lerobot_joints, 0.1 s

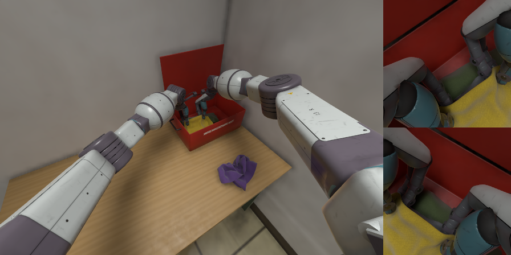R joints 88 24 -110 38 118 -56 -16, 854 -251 881, -42 0 -91, 82 42 -38, 0, tips 19 48 153, 31 67 155, 6 68 154. L joints 69 1 -61 48 46 -72 51, 820 -138 881, -36 -22 -91, -92 -7 38, 1, tips 19 -47 153, 30 -66 155, 6 -70 154. Torso joints 563. Base. Head -12 45. Camera 115 -17 1546, 69 -15 -71, -21 -98 0
{"right_j1.pos": 87.8, "right_j2.pos": 24.1, "right_j3.pos": -110.1, "right_j4.pos": 38.0, "right_j5.pos": 118.4, "right_j6.pos": -55.9, "right_j7.pos": -15.7, "right_grip.pos": 0, "right_thumb_x.pos": 19.3, "right_thumb_y.pos": 48.0, "right_thumb_z.pos": 152.7, "right_index_x.pos": 31.0, "right_index_y.pos": 66.7, "right_index_z.pos": 155.3, "right_middle_x.pos": 5.8, "right_middle_y.pos": 67.5, "right_middle_z.pos": 153.6, "left_j1.pos": 68.9, "left_j2.pos": 0.6, "left_j3.pos": -61.5, "left_j4.pos": 47.9, "left_j5.pos": 45.9, "left_j6.pos": -72.0, "left_j7.pos": 50.7, "left_grip.pos": 1, "left_thumb_x.pos": 19.0, "left_thumb_y.pos": -46.7, "left_thumb_z.pos": 152.9, "left_index_x.pos": 30.0, "left_index_y.pos": -66.5, "left_index_z.pos": 154.9, "left_middle_x.pos": 5.8, "left_middle_y.pos": -69.5, "left_middle_z.pos": 154.4, "t1.pos": 563.0, "forward.pos": 0.0, "left.pos": 0.0, "turn_left.pos": 0.0, "pan.pos": -12.1, "tilt.pos": 45.0}

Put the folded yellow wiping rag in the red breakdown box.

{"right_j1.pos": 87.9, "right_j2.pos": 24.2, "right_j3.pos": -110.1, "right_j4.pos": 38.2, "right_j5.pos": 118.2, "right_j6.pos": -55.5, "right_j7.pos": -15.6, "right_grip.pos": 6, "right_thumb_x.pos": 21.5, "right_thumb_y.pos": 43.4, "right_thumb_z.pos": 153.7, "right_index_x.pos": 28.7, "right_index_y.pos": 73.5, "right_index_z.pos": 154.2, "right_middle_x.pos": 5.9, "right_middle_y.pos": 73.1, "right_middle_z.pos": 155.0, "left_j1.pos": 68.9, "left_j2.pos": 0.7, "left_j3.pos": -61.8, "left_j4.pos": 48.1, "left_j5.pos": 45.2, "left_j6.pos": -71.6, "left_j7.pos": 51.1, "left_grip.pos": 6, "left_thumb_x.pos": 21.8, "left_thumb_y.pos": -44.2, "left_thumb_z.pos": 153.2, "left_index_x.pos": 30.0, "left_index_y.pos": -73.6, "left_index_z.pos": 153.9, "left_middle_x.pos": 5.8, "left_middle_y.pos": -71.3, "left_middle_z.pos": 154.5, "t1.pos": 563.1, "forward.pos": 0.1, "left.pos": 0.1, "turn_left.pos": 0.0, "pan.pos": -12.2, "tilt.pos": 45.0}
